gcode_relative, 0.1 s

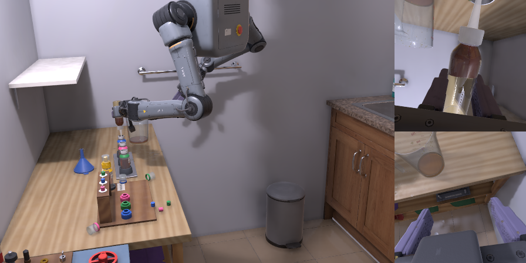R 404 -240 173, 48 43 -77, 67 -74 0, 94. L 441 160 209, 82 -44 -35, 49 87 6, 37. Base. Camera -899 1491 717, 53 -79 -31, -84 -55 -3

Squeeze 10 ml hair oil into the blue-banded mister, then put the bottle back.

T2 G91 G1 X0.0 Y0.0 Z0.0 A0.0 B0.0 C0.0 S28.2
